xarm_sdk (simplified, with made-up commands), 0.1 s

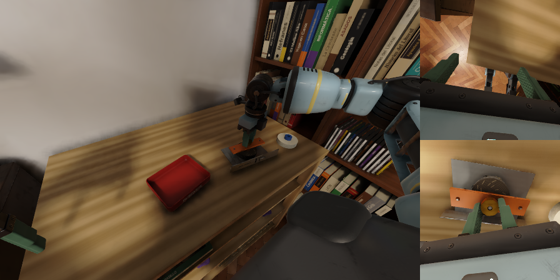R 499 -430 66, 1 1 -100, 20 -98 0, 31. L 441 193 159, 0 0 -100, 0 -100 0, 110. Base. Head -35 40. Camera 213 -49 445, 63 -44 -64, -57 -82 0
right.set_servo_cartesian([499.4, -429.6, 65.9, -179.7, -0.5, 11.8])
right.set_gripper_position(237)
left.set_servo_cartesian([441.0, 193.2, 158.9, 180.0, 0.0, 0.1])
left.set_gripper_position(850)
base.move(0.0, 0.0, 0.0)
head.move(-35.0, 39.5)

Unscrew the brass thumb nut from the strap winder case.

right.set_servo_cartesian([499.4, -429.6, 67.9, -179.7, -0.5, 11.7])
right.set_gripper_position(353)
left.set_servo_cartesian([440.9, 193.3, 158.9, 180.0, 0.0, 0.0])
base.move(0.0, 0.1, 0.0)
